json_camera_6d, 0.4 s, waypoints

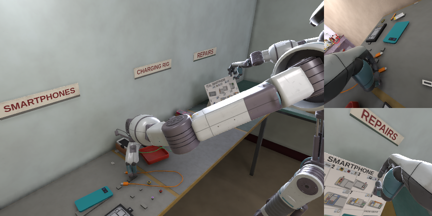R 569 -247 1756, -17 78 61, -47 -60 65, 4, tips 24 41 133, 27 76 136, 9 54 93. L -160 348 1166, -1 91 41, -10 -41 91, 0, tips 24 -45 133, 27 -74 136, 9 -54 93. Base. Camera 825, 0 -90 -44
{"right": {"position": [0.569, -0.247, 1.756], "rotation": [-0.869, 0.175, -0.463, -0.466, -0.605, 0.646], "gripper": 0.004, "thumb": [0.024, 0.041, 0.133], "index": [0.027, 0.076, 0.136], "middle": [0.009, 0.054, 0.093]}, "left": {"position": [-0.160, 0.348, 1.166], "rotation": [-0.995, 0.035, -0.095, -0.101, -0.413, 0.905], "gripper": 0.000, "thumb": [0.024, -0.045, 0.133], "index": [0.027, -0.074, 0.136], "middle": [0.009, -0.054, 0.093]}, "base": [0.000, 0.000, 0.000]}

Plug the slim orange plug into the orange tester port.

{"right": {"position": [0.567, -0.247, 1.756], "rotation": [-0.869, 0.176, -0.463, -0.466, -0.605, 0.646], "gripper": 0.004, "thumb": [0.024, 0.040, 0.134], "index": [0.027, 0.076, 0.136], "middle": [0.009, 0.054, 0.093]}, "left": {"position": [-0.161, 0.352, 1.170], "rotation": [-0.995, 0.040, -0.092, -0.100, -0.423, 0.901], "gripper": 0.000, "thumb": [0.024, -0.047, 0.132], "index": [0.028, -0.069, 0.134], "middle": [0.008, -0.054, 0.092]}, "base": [0.000, 0.000, 0.000]}
